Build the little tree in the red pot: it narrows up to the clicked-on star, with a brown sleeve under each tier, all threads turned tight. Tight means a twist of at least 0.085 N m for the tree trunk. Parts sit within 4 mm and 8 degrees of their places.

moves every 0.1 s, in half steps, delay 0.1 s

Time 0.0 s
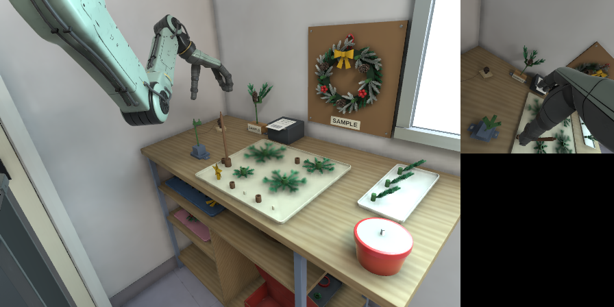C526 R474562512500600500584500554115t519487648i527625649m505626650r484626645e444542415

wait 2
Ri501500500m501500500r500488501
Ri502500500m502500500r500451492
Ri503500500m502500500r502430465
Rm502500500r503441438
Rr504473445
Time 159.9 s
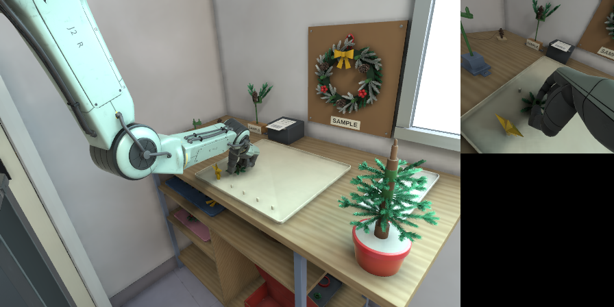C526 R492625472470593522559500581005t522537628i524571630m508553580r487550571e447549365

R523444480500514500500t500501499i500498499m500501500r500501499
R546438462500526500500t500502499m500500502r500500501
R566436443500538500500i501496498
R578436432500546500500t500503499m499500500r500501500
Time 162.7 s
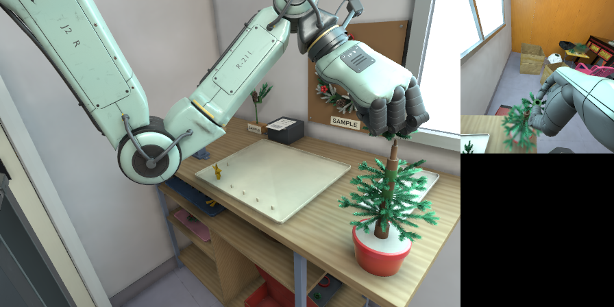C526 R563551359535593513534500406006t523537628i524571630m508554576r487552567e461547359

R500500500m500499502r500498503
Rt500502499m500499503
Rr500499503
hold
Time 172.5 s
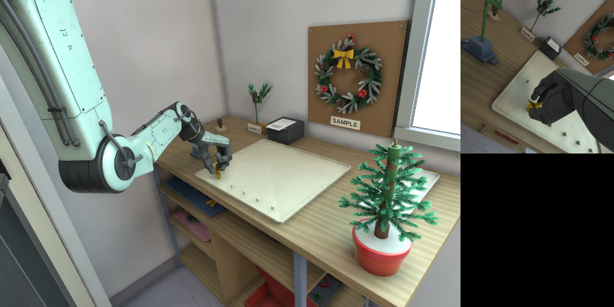C526 R475617463500600500575500566016t520539649i531575650m508573650r487549580e439550356

Rt500505500i500495500m500495500
Rt500505500i500495500m500495500
Rt500500499i500495500m500500499
Rt500500499i500497500m500501499
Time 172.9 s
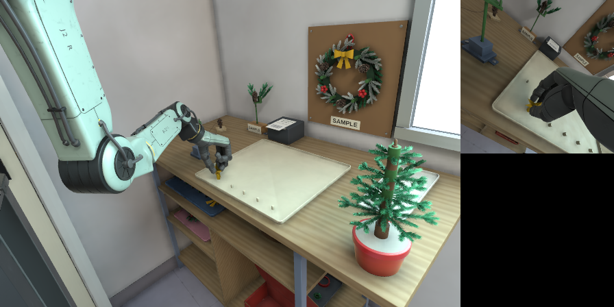C526 R475617463500600500575500566008t519542649i531570650m508569650r487549580e439550355

R501502498t501507498i499499499m500497499r500500499
Rt501513497i499498499m500494499r500500496
hold
Ri499497499r500500496
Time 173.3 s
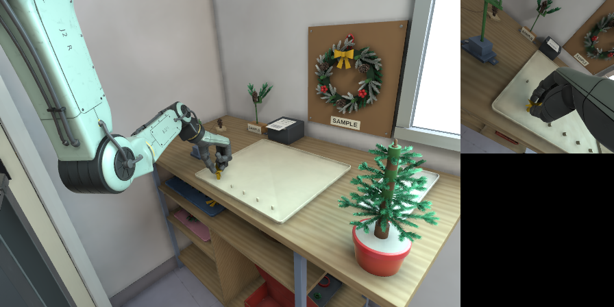C526 R475617463500600500575500566006t520544649i531569650m508569650r487549578e439550355

Ri499496498m499494497r500500497
Rt501511497i499495498m499493497r500500497
R500498500t501513496m499492496r500500497
R500484500t501512496m500493497r500501497
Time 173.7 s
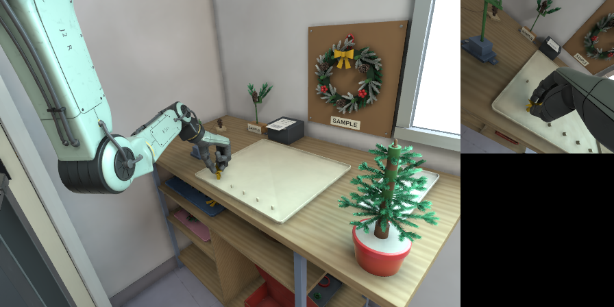C526 R475617463500600500575500566005t520544649i530569650m508569650r487549573e439550355

R503468500t501510497i500496499r500501497
R511454493500502500500t500509497i500497499m500494497r500501497
R525444484500506500500r500501497
R552438470499512502500i499496499
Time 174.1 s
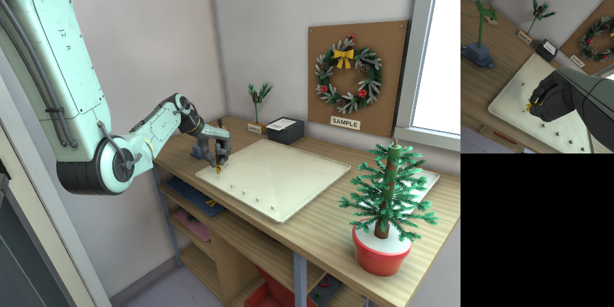C526 R477609462500600500576500565006t520544649i531569650m509569650r487550570e439550354

R576436456499516502500t500511497m499493497r500501498
R591438447500518500500t500512496i499495498r500501499
R595444443498518499500t500513496m499492497
R596446438498520499500
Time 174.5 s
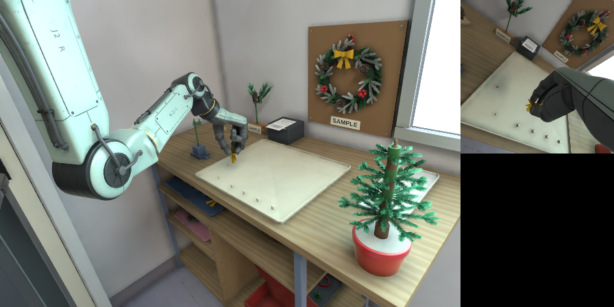C526 R493595452499600501583500556005t520544649i531568650m508569650r487551567e438550352

R594444434498520499500t501513496
R590444429498520499500i499496499
R588444425498520499500
R587444424498520499500
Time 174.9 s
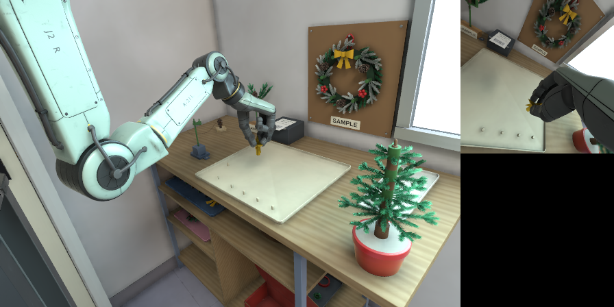C526 R513583437499600501590501543005t520544649i531569650m508569650r487551567e439550353

R585444422497522497500
R582444420497522497500
R579444417498520499500
R576444415498520499500
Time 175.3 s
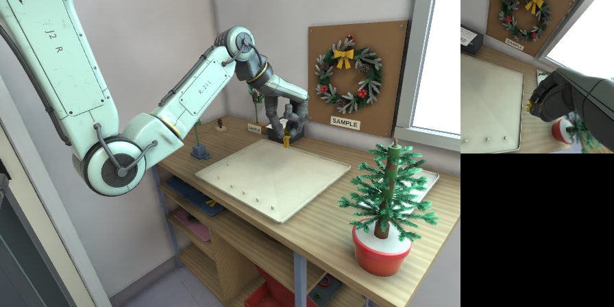C526 R531571419499600501596500528005t520544649i530569650m508569650r487551567e443550356

R574444414498520499500
R573442412498522499500
R571442411497522500500
R567444407497520500500
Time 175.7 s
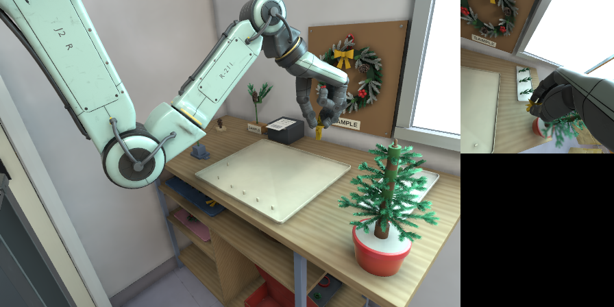C526 R547558400500600501599500513005t520544649i530569650m508569650r487551567e452549360

R563444402498520499500
R558444398498520499500
R551446398498520499500t500512496m499491495
R543454404497518500500
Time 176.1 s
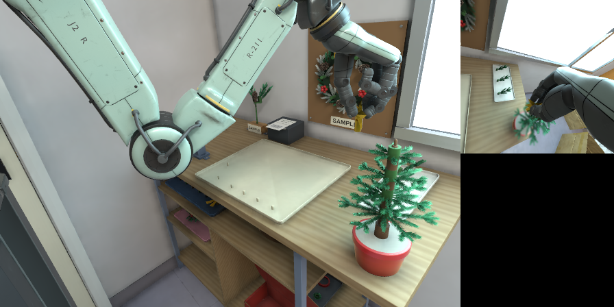C526 R560546379500600501600500499005t520544649i530569650m508569650r487551567e466546360

R536466416497516500500
R525484440498512499500
R513502467498506499500
R506506487t499511497i500497499m500493497
